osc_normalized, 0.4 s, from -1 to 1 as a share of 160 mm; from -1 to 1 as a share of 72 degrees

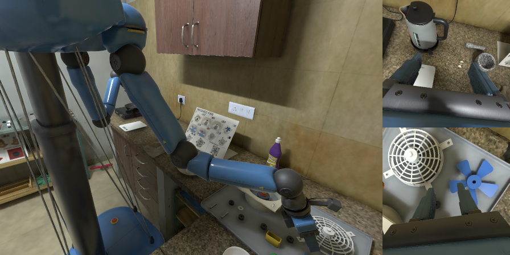R 237 -834 817, 25 -41 -88, -86 -51 0, 44. L 513 338 1021, 70 -12 -71, -16 -99 0, 94. Base. Camera -283 -775 1326, 73 57 -39, 63 -78 3

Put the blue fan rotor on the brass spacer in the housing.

[-0.255, -0.287, -0.074, -0.011, -0.009, -0.112, 0.06, 0.000, 0.000, 0.000, 0.000, 0.000, 0.000, -1.00, 0.000, 0.000, 0.000]
